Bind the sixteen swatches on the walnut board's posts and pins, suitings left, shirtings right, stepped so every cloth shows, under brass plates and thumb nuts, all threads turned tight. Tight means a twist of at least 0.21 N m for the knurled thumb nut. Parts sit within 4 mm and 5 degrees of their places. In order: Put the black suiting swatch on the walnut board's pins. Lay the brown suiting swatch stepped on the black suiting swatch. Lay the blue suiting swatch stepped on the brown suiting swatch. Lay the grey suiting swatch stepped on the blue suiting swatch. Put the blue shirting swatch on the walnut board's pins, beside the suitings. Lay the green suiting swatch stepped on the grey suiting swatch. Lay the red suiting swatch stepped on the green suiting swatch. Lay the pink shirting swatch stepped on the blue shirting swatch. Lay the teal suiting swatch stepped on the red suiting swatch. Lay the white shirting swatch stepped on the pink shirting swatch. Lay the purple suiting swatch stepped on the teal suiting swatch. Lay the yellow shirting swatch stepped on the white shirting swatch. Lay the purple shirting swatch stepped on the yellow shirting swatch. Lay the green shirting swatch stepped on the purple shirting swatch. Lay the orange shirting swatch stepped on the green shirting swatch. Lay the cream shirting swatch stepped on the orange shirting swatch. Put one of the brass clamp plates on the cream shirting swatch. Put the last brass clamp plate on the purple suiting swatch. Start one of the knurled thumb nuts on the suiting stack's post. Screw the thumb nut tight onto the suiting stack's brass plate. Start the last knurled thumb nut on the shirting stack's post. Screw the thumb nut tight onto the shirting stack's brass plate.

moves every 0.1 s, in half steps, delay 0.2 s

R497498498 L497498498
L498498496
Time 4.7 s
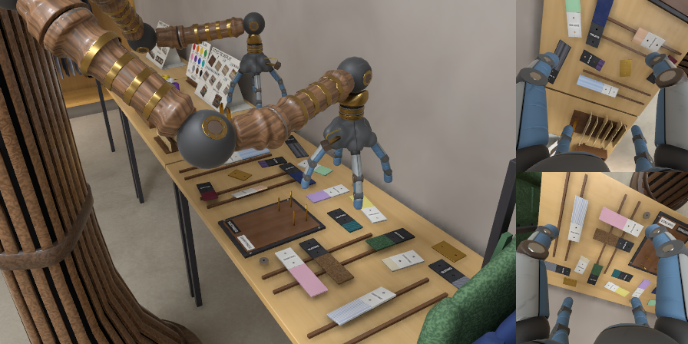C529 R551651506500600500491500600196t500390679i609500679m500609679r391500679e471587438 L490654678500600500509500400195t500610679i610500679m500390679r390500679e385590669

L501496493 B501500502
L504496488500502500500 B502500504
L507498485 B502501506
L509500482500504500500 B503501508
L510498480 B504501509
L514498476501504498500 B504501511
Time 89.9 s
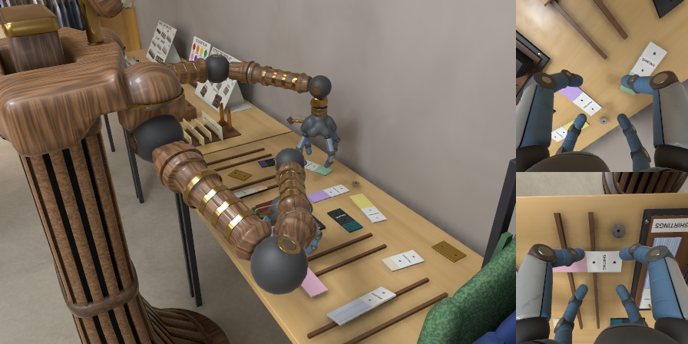C529 R514714518500600501531499595093t500444679i556500679m500556679r444500679e503641415 L547703637500600500453500588100t500560678i560500679m500440679r440500679e451623677

R498510499t500498500i502500500m500502500r498500500
R500524497
R500532497
R500534497
R501530498
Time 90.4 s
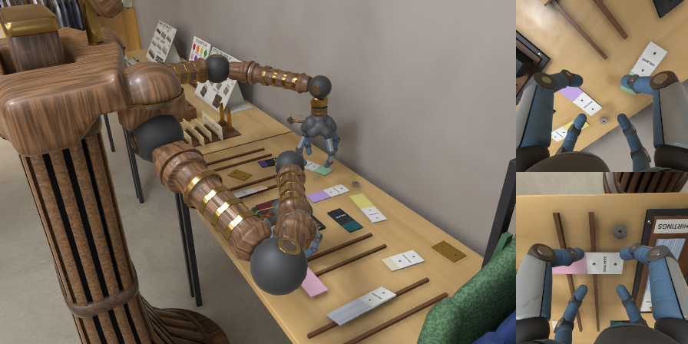C529 R514717518500600500530500595095t500442679i557500679m500557679r443500679e502642415 L547703637500600500453500588100t500560678i560500679m500440679r440500679e451623677

R498526499
R497520500
R496516502
hold
R497500500
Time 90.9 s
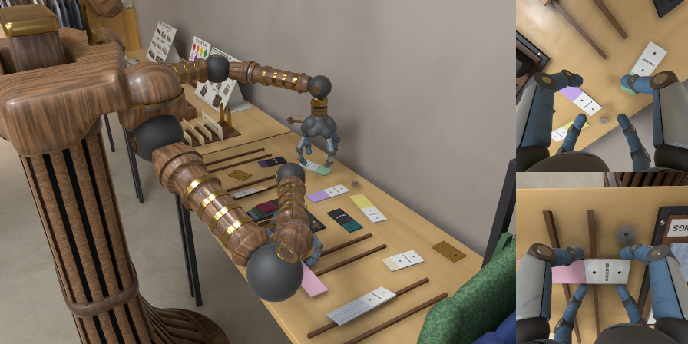C529 R515725518500600500530500595096t500442679i558500679m500558679r442500679e500646415 L547703637500600500453500588100t500560678i560500679m500440679r440500679e451623677

hold
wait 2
Rt500505500i494500500m500495500r506500500
Rt500511500i489500500m500489500r511500500
Rt500511500i488500500m500489500r512500500
Rt500510500i494500500m500489500r510500500
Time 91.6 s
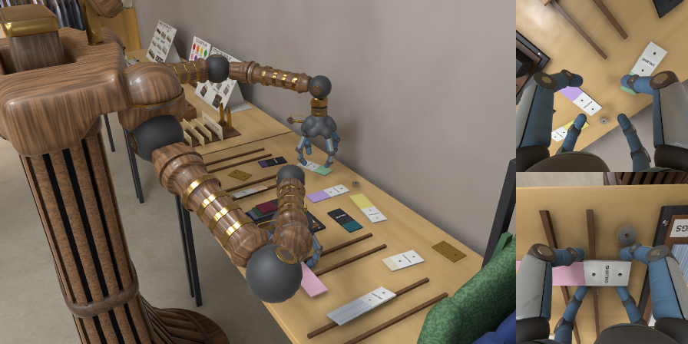C529 R515726518500600500530500595092t500445679i555500679m500556679r445500679e500647415 L547703637500600500453500588100t500560678i560500679m500440679r440500679e451623677

Rt500501499i497500498m501497499r503499498
Rt500503498i492501497m501493497r508498497
Rt500505497i489501496m501492496r510498496
Ri490502497r509498497
Rm502494498
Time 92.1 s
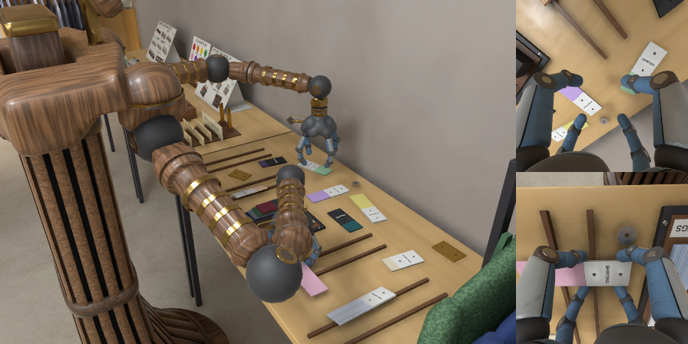C529 R515726518500600500530500595081t500449679i550499679m499550678r450501679e500647415 L547703637500600500453500588100t500560678i560500679m500440679r440500679e451623677

Ri492502498r509497498
hold
Ri492503498
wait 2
R497486500
R498472503498504499500
R502460517498516499500m504493499r509496498
R504450534500530500500e534502532
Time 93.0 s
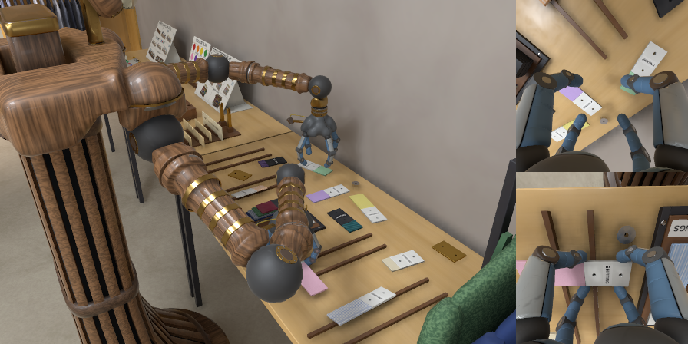C529 R515724518500600500531500595080t500450678i549499678m499550678r450501679e500647415 L547703637500600500453500588100t500560678i560500679m500440679r440500679e451623677

R508440552500548500500e547510550
R509436566500560500500e558518569
R510442574500568500500
R511452577500572500500i492503498m504493498r509495497
R511466577500572500500e552526589
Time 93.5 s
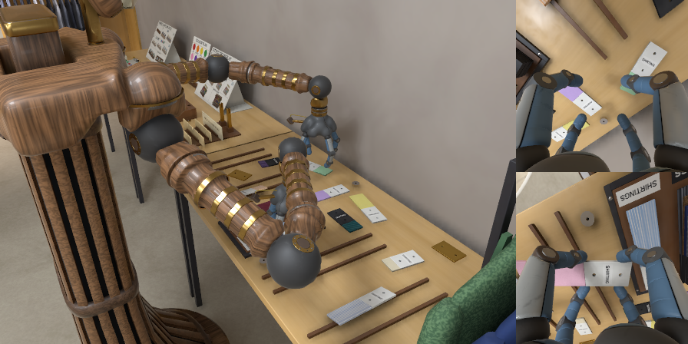C529 R517709530500600500567500574080t500450678i549499678m499550678r450500679e510648425 L547703637500600500453500588100t500560678i560500679m500440679r440500679e451623677

R509480576500572500500e558486581
R508492577500572500500e565444572
R511498577500570500500e558442571
R510502569500562500500e545458566
R508502557501554498500e528486555
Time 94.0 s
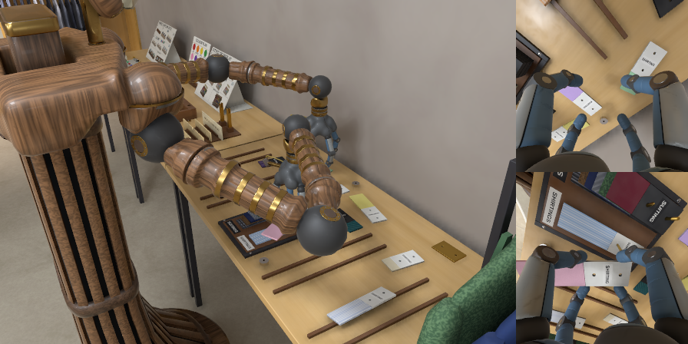C529 R521703552500600499599501513080t500450678i549499678m499549678r450500678e526647447 L547703637500600500453500588100t500560678i560500679m500440679r440500679e451623677

R505502542501542498500e513510541
R502502530501528498500e508512529
R499500517503514500500
hold
R499498502501500498500
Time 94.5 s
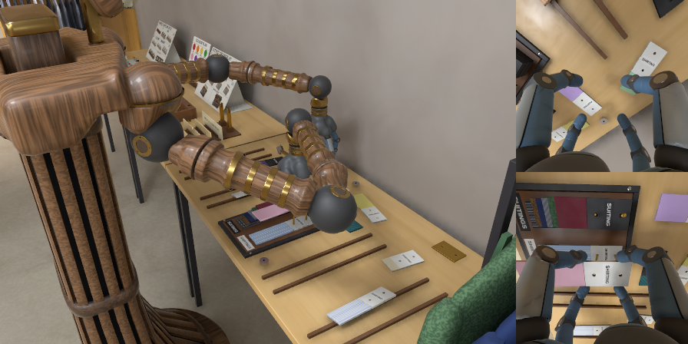C529 R523704564500600499596500472080t500450678i550499678m499549678r450500678e534643461 L547703637500600500453500588100t500560678i560500679m500440679r440500679e451623677

hold
hold
R496514499
R496526499i492504498m505493498r509494498
R496522499
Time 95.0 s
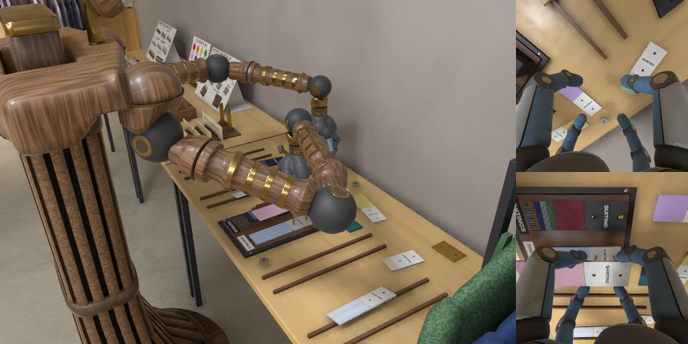C529 R523704565500600500596500472080t500450678i550499678m499549678r450500678e534643462 L547703637500600500453500588100t500560678i560500679m500440679r440500679e451623677

R497512500
R497508500
R497508500
R497506500
R497504500
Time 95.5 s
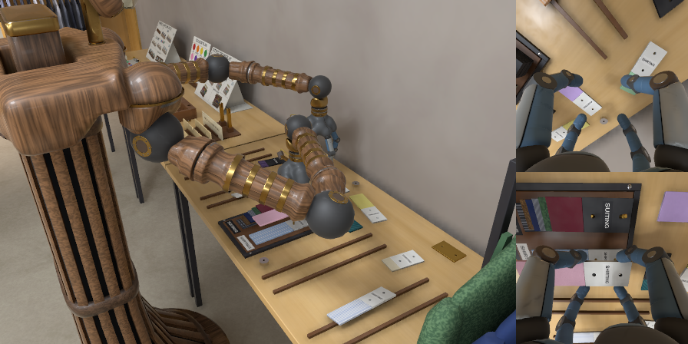C529 R523709564500600500596500472080t500450678i550499678m499549678r450500679e533646461 L547703637500600500453500588100t500560678i560500679m500440679r440500679e451623677

hold
hold
R496498502m506494498r509495497
hold
hold
hold
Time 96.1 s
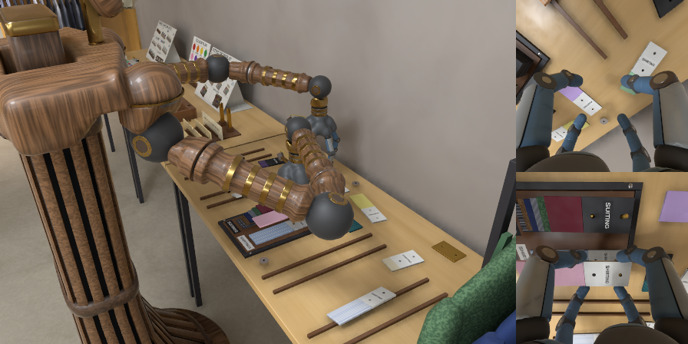C529 R523711565500600500596500472080t500449678i550499678m499549678r450500678e532647461 L547703637500600500453500588100t500560678i560500679m500440679r440500679e451623677

R498502499503502502500
R498506499506502505500
R498512499505500504500
R498516499
R497520500e499504504
R496522502497500498500
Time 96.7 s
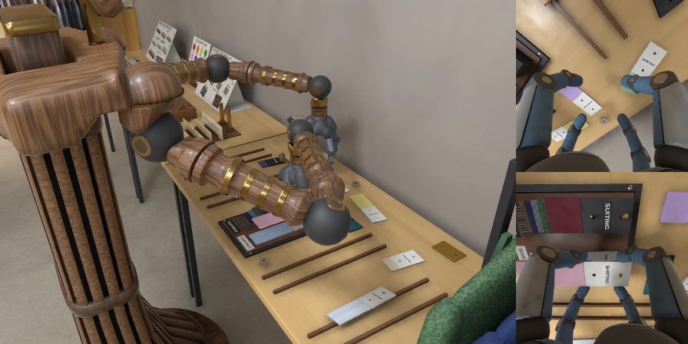C529 R523712564497600503596503471080t500449678i550499678m500549678r450500678e530649459 L547703637500600500453500588100t500560678i560500679m500440679r440500679e451623677

R496526502
R496526502497500498500
R497524500497500498500
R497520500497500498500
R497514500497500498500
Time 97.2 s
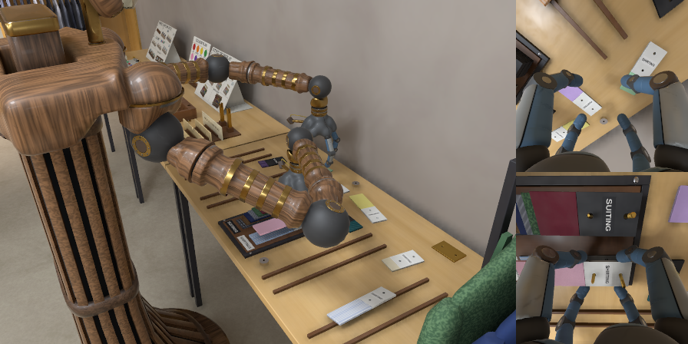C529 R523719564499600501596501471081t500450678i550499678m500549678r450500678e530651460 L547703637500600500453500588100t500560678i560500679m500440679r440500679e451623677

R497510500
hold
R497500500
hold
hold
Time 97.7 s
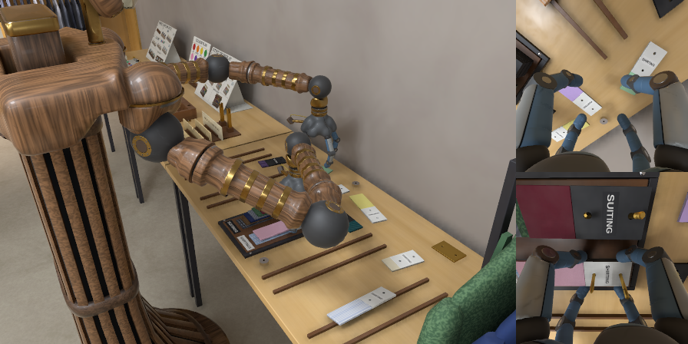C529 R523724564500600499596500471081t500450678i550499678m500549678r450500678e530653461 L547703637500600500453500588100t500560678i560500679m500440679r440500679e451623677

Rt500503499i496502499m503497499r504497499 Lt500496500i496500500m500504500r504500500
R497498500t500501500i499500500m500499500r501500500 Lt500498500i495500499m500505499r505500499
Rt500499500i501500500m500501500r499500500 Li498500500m500502500r502500500
Rt500498500i502500500m500502500r498499500 Lt500499500i498500500m500502500r502500500
Rt500497500i503501500m501503500r498499500 Lt500496499i494500499m500506499r506500499
R499494502i503501500r498499500 Lt500500501i499500500m500501500r501500500
R499480502t500498500i503501500m501502500r498499500 Lt500497500i495500499m500505499r505500499
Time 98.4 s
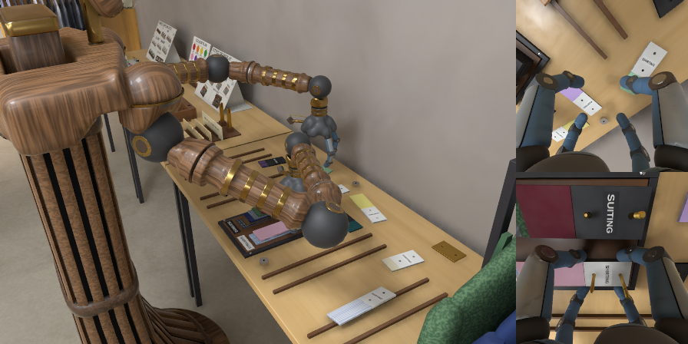C529 R523724564500600499596500471084t500447678i551499678m499551678r448500679e530653461 L547703637500600500453500588093t500557678i556500679m500444678r444500678e451623677

R497464500t500499500r498500500e511480509 Lt500501501i502500501m500497501r498500501
R497442500i502500500m500502500e515468507 Lm500498501r498500501
R500426497498494499500e516462505 L497498498
R511428473497470500500t500499500r499500500e511450486 L501498483500494500500i502500500
R524438450494446501500e507436462 L507500462500486500500
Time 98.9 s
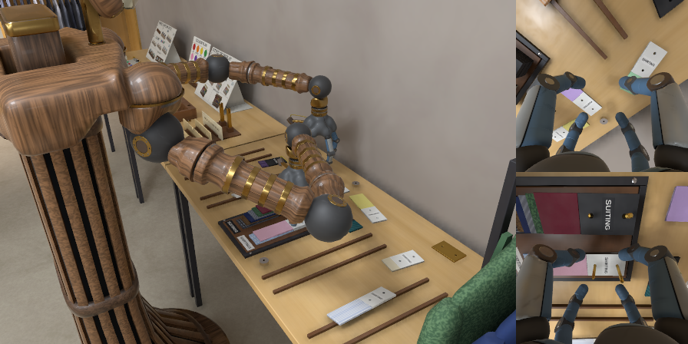C529 R523714564500600499596499472089t500445678i555500679m500554678r445500679e532649461 L547703637500600500453500588091t500556679i554500679m500445679r445500679e451623677

R535454436494432501500e498436450 L513502441500478500500
R539468431494428501500e491444444 L515508426500472500500
R537480430493426499500 L519516411501468498500
R536490432492426501500 L522524401501464498500
R536494432490426503500 L523526393500462500500e547518425
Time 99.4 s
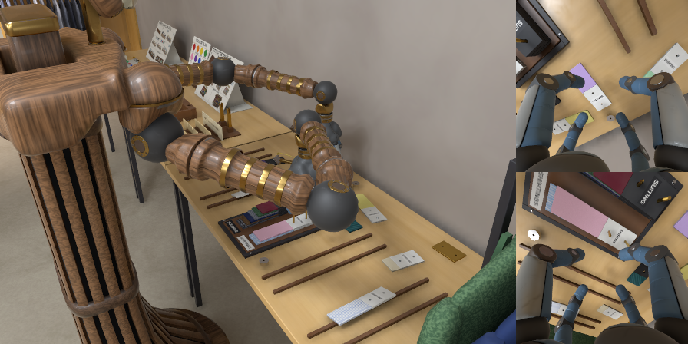C529 R532700549502600495596499528091t500444678i555500679m500555678r445500679e532633450 L551704622499600500437499577091t500556679i556500679m500445679r445500679e457624671

R537498430490426503500 L525526395498462499500e548514420
R536498432490426503500 L525526395500462497500e542520418
R536498432490426503500 L521526399501464498500e541518413
R536500432491426505500 L518522412498468499500
R536504432491426505500e476466466 L515518426498474499500
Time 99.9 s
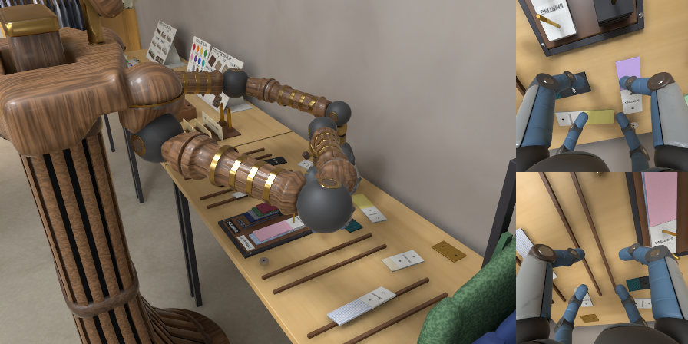C529 R542700531505599490559505581091t500444678i555500679m500555678r445500679e525622435 L557711596499600500414499552091t500556679i556500679m500445679r445500679e469629650

R535510433489426507500e478468470 L511514445500480497500
R536514432488426506500e478470470 L508508461500486497500
R536518432489426507500e478476473 L502504481
R535520433488428509500e480480477 L497500495498498499500
R536522432488428509500e482482481
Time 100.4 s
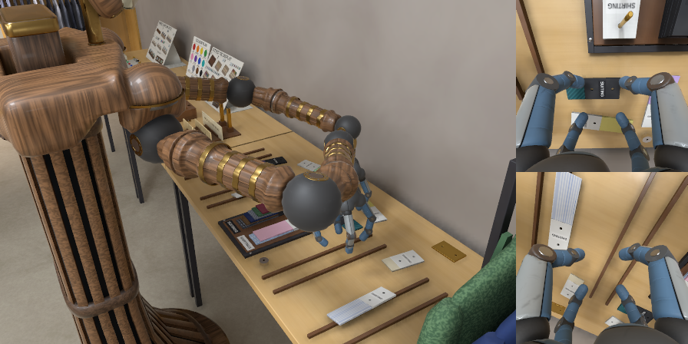C529 R553703511507599485490515598091t500444678i555500679m500555678r445500679e518612424 L562716577499600500405499530091t500556679i556500679m500445679r445500679e475632633

R535526433488426509500e482486481
R536522432488428509500e486478486
R535522433488430509500
R530520440488438509500
R524516450489448507500
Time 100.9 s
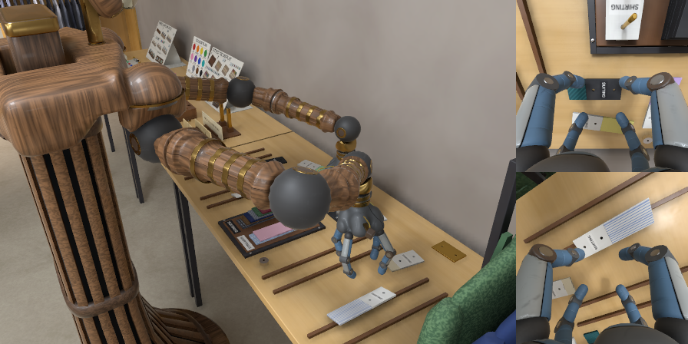C529 R564710490510598480423520560091t500444678i555500679m500555678r445500679e512606418 L562717576500600500404500529091t500556679i556500679m500445679r445500679e475632633

R518512464492460507500
R513508474493472505500
R504502488497486500500
R500498497498496499500
hold
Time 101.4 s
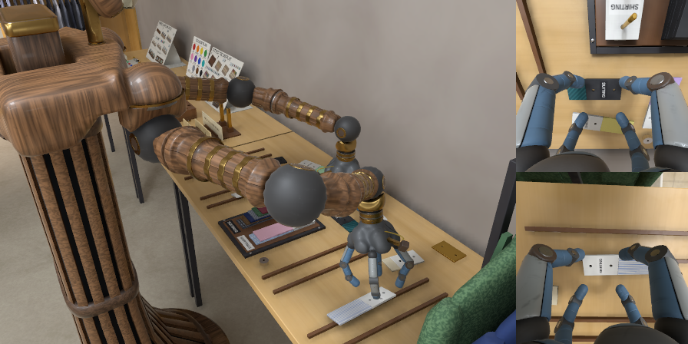C529 R570715479511597477404517524091t500444678i555500679m500555678r445500679e510603416 L562717576500600500404500530091t500556679i556500679m500445679r445500679e475632633

hold
hold
L496512502
L494528501
L494534501
L496532502501500498500
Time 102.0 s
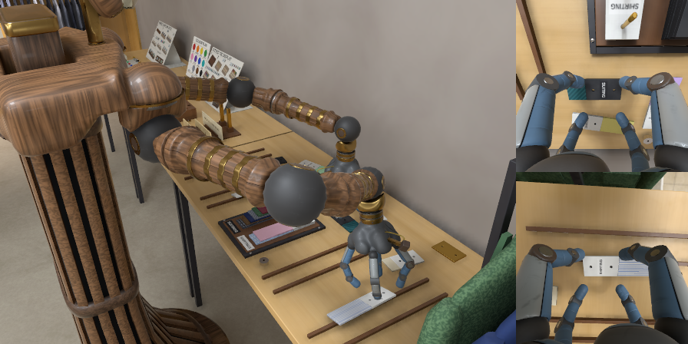C529 R571715479512597477404517522091t500444678i555500679m500555678r445500679e509603415 L562718576500600500404500529091t500556679i556500679m500445679r445500679e475633633

L496528502
L497518500
L497508500
hold
hold
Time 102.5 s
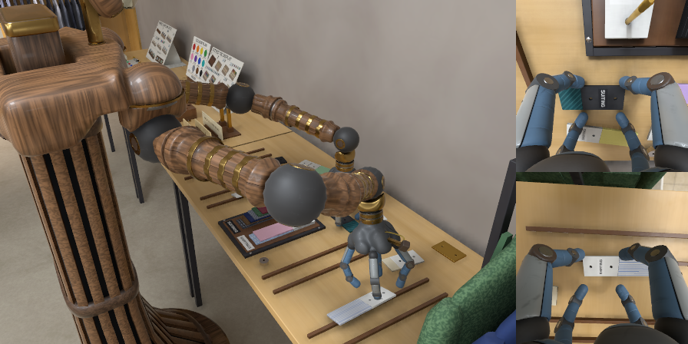C529 R571715479512597477404517522091t500444678i555500679m500555678r445500679e509603415 L562726576500600500404500529091t500556679i556500679m500445679r445500679e475638632

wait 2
Lt500494500i494500500m500506500r506500500
Lt500488500i489500500m500511500r511500500
Lt500488500i488500500m500512500r512500500
Lt500498499i496500499m500504499r504500499
Lt500497498i495500498m500506498r506501498
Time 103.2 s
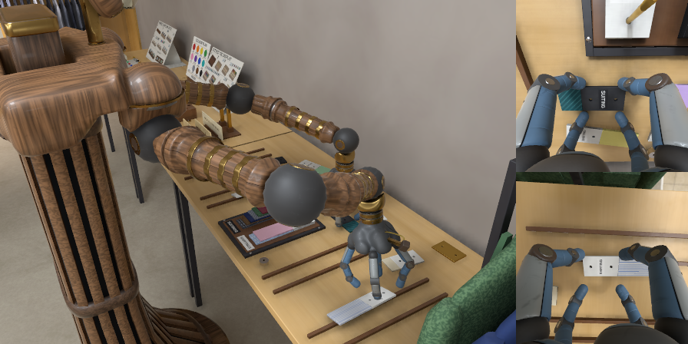C529 R571715479512597477404517522091t500444678i555500679m500555678r445500679e510603416 L562727576500600500404500530081t500550679i551500679m500449679r449500679e474638632

R497498500 Lt500492498i490500497m501511497r511501497
Lt500491498i489499497m501511497r512501497
Lt500492498i488499497m501511497r512501497
hold
hold
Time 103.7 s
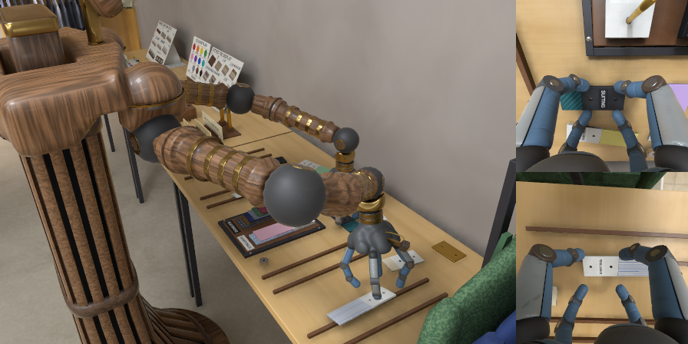C529 R571715479512597477404517522091t500444678i555500679m500555678r445500679e509603415 L562726576500600500404500530069t500544678i545502678m498455678r456498678e475638632

L497490500
L493474502500502500500
L481456505500514500500e501474518
L465442508500528500500
L444428512500546500500
L429420515499562502500
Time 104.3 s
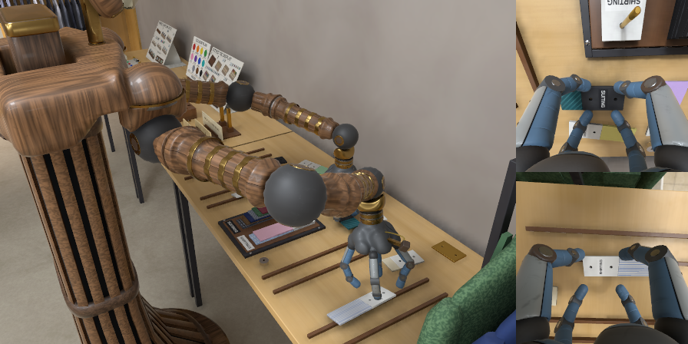C529 R571715479512597477404517522091t500444678i555500679m500555678r445500679e509603415 L560721576500600500406500534067t500543678i544503678m497457678r457497678e474635635

L421426519499570502500e474464569
L417438521500574503500e473462563
L415458520500576503500e474472556
L414476519500576503500e469488552
L414490519500574503500e467498548
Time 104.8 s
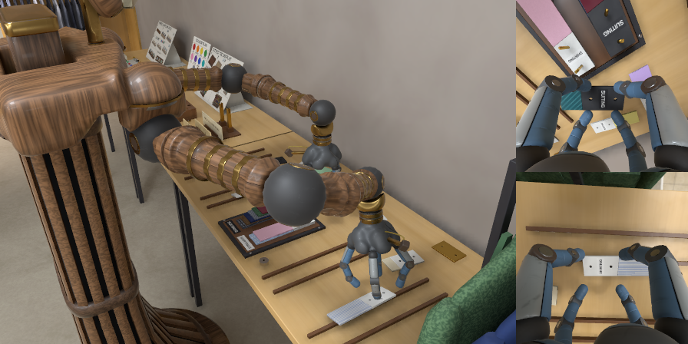C529 R571714479512597477404517522091t500444678i555500679m500555678r445500679e509603415 L542702581501600500440501580067t500543678i544504678m497457678r457497678e467625655

L418500520500572503500e468500544
L427514519500566503500e473506535
L438518514500556503500e476502530
L451516510500542503500
L465512508500528503500
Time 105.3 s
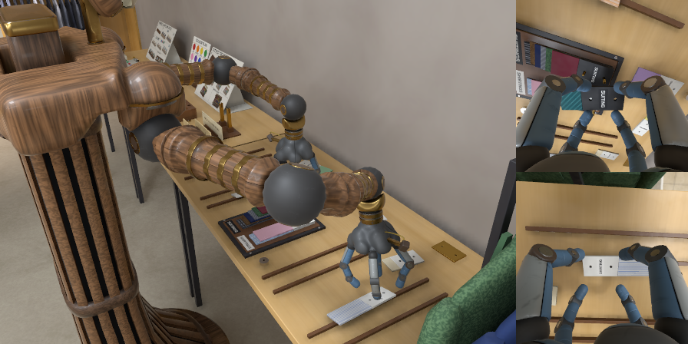C529 R571715479512597477404517522091t500444678i555500679m500555678r445500679e510603415 L520701586501600500505500600067t500543678i543504678m497457678r457497678e457623670

L482506504500514503500
hold
hold
L497498500
hold
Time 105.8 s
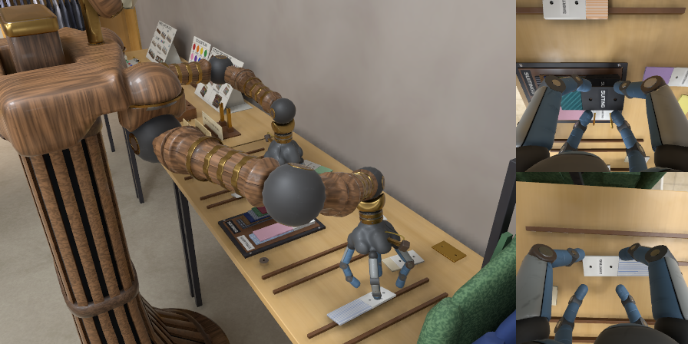C529 R571715479512597477404517522091t500444678i555500679m500555678r445500679e509603415 L512704587500600500529500596067t500543678i543504678m497457678r457497678e454624673

hold
R497512500503500500500 L497502500
R496528499 L497506500500500497500
R496534499 L497508500
R497532500501500498500e508520506 L497508500
R497526500 L497508500
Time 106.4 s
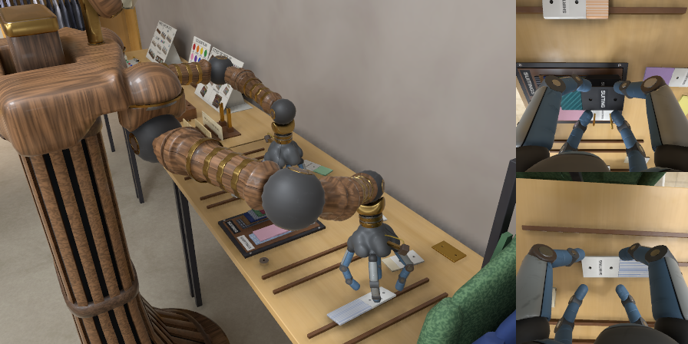C529 R571718478512597478404517522091t500444678i555500679m500555678r445500679e509605415 L513705587501600500528499596067t500543678i543504678m497457678r457497678e454624673

R496518502 L494508501
R498508503 L494508501
R497502500m500501501 L497504500
Rr498501501
hold
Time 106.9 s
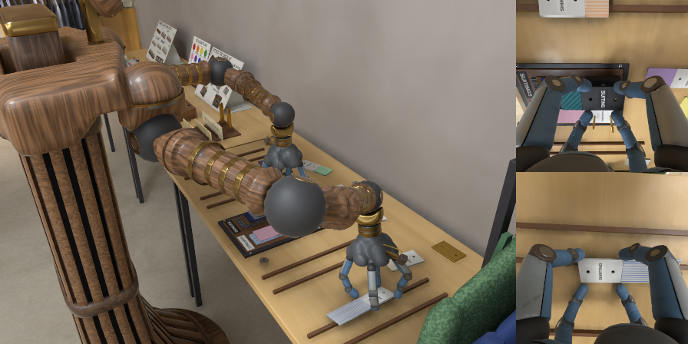C529 R571724479512597479404517523091t500444678i555500679m500555678r446499678e510609416 L512707587501600500528499596067t500543678i543504678m497457678r457497678e454626673

Rm500502501r497501501
hold
Rm500503501r497502501
Rr496502501
hold
Rm500503501
Rt500502500i498500500m500499501r500501501 L497500500
Rt500507501i492500501m500493501r507501501 L498504499505500504500
Rt500511500i489500500m500489500r511501500 L500508497508500506500
Rt500507500i493500500m500493500r507501500 L500512497506502505500
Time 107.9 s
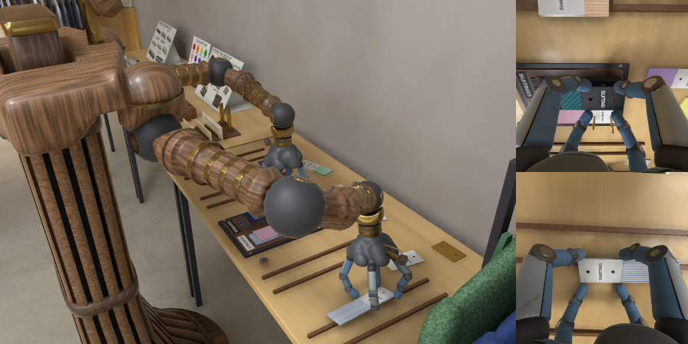C529 R571724479512597479404517523090t500445678i555500679m500555678r446500678e510609415 L512708587501600500528499596067t500543678i543504678m497457678r457497678e454626673

Rt500504499i494500499m500494499r506500499 L498514499
Rt500504499i493501498m500492498r507500498 L496516502497500498500
L496516502494498495500
Rt500505499i492501498m500491498r508500498 L496514505494498495500
Ri491501498m501491498r509499498 L498512503495500496500
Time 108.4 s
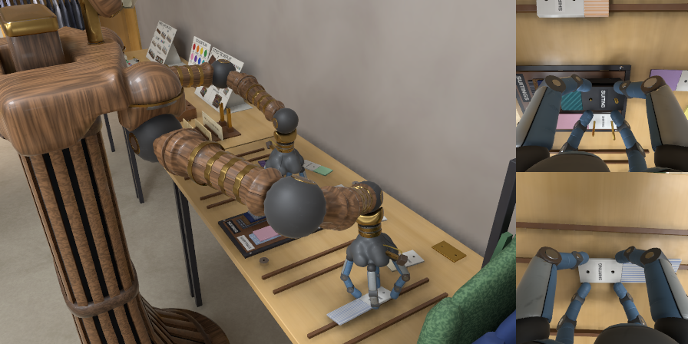C529 R570724479512597479404517523074t500454679i547499679m500547679r453500679e510609416 L513712587498600504529497596066t500543678i543504678m497457678r457496678e456627670

Rt500505498i490501497m501490497r510499497 L497506500
Rt500505498
hold
hold
R498488499 Lt500496499i493496498m503507498r507504498
R498476503 L497496500t500502499i501496499m503499499r499504499
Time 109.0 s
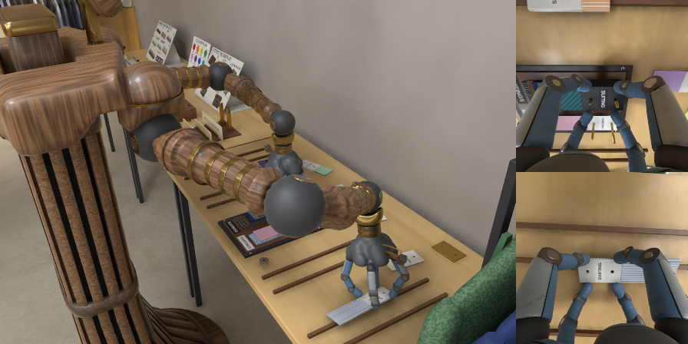C529 R570724479512597479404517523068t500456678i544498678m497544678r457503678e510609416 L512714587501600500529500596066t500543678i543504678m497457678r457496678e454630673

R488464521 L497482500t500510501i509496501m503490501r490504501
R474458543503500502500 L496466505t500512501i512496501m503487501r487504501e502478504
R461454566505502504500 L495454522t500510501i512497501m502488501r488501501
R454452584506502502500e526488528 L494450543i506499500m501494500r494500500
R448454594508500503500e531490535 L492464575499504502500
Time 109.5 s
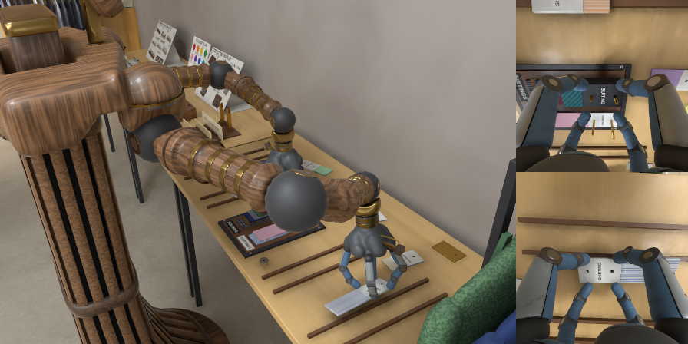C529 R568718483512597480404516523068t500456678i544497678m497544678r457503678e510606416 L512711587501600500529500596082t500551679i550501678m499450679r450500679e454627673

R445456599508500506500e536492541 L491482602499506502500
R444462603508502506500 L491494615500504500500
R443470605506502505500 L488502618500504500500
R441480604508502506500e545514559 L487508617500506500500e433498549
R443486605509502505500e544516563 L490510617e439492541
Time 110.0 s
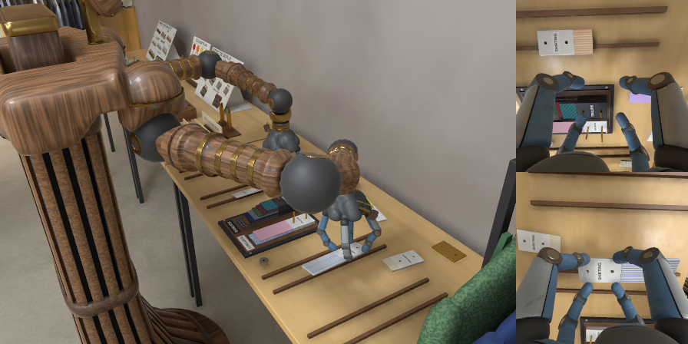C529 R554706510509599486404512525068t500456678i544497678m497544678r457503678e518603425 L511703610501600500532500595092t500556679i556500679m500444679r444500679e441622687

R441492604509500505500e545524572 L490514617502504501500
R441496607508500506500e546532574 L490516617502506501500
R443498605508502506500e544532580 L490520617501504498500
R442502602509502505500e541528581 L488524615501504498500
R448500592508500503500 L486524614503504500500
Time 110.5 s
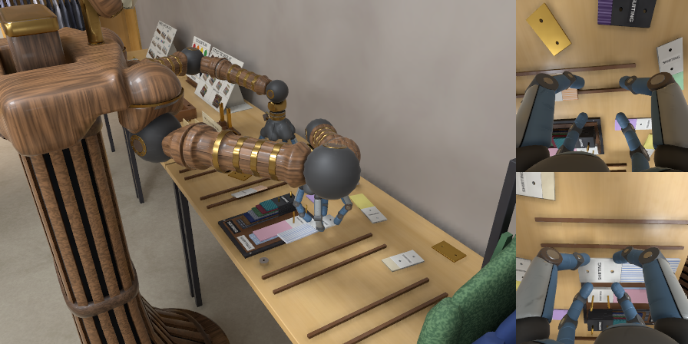C529 R540703536505600493404507527068t500456678i544497678m497544678r457503678e531607443 L509706639500600499536501593092t500556679i556500679m500444679r444500679e422621699

R455502577506500505500 L489526608501504498500
R468502556 L491524595500504500500
R477502538506500502500 L492520581502504501500e479504507
R487500520 L493514561
L495508542
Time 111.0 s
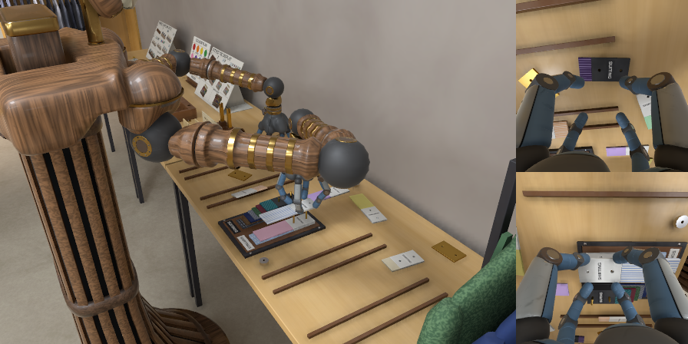C529 R526704563501600498404501528068t500456678i544497678m497544678r457503678e539614462 L506714673500600499540501591092t500556679i556500679m500444679r444500679e408625705

L498502519501500498500
hold
L498498499
hold
hold
